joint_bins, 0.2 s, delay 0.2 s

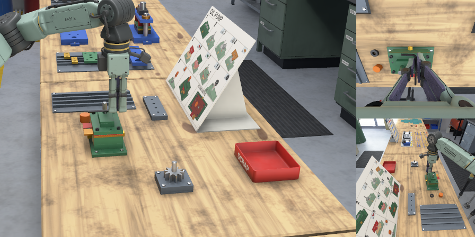R joints -55 109 69 100 -113 -106 134, 684 10 112, 1 0 -100, -10 -100 0, 5. Torso joints 561. Base. Camera 388 -1304 668, 31 86 -40, 95 -32 4

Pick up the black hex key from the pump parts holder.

127 125 130 132 131 130 127 1 128 128 128 128
